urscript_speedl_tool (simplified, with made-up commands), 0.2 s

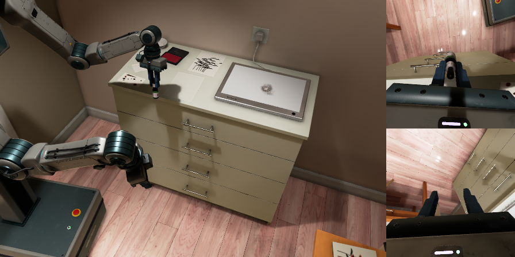R -129 804 581, 20 94 26, -24 -22 95, 50. L -150 857 1107, 3 97 -23, -83 15 53, 19. Camera 1865, 1 71 70, 100 -2 0

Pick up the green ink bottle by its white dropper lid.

right: speedl(in_tool([-0.029, 0.063, 0.039, -0.35, -0.27, -0.58]), a=5)
right: rq_move(138)
left: speedl(in_tool([0.188, -0.142, 0.021, 0.16, 0.26, -0.60]), a=5)
left: rq_move(254)
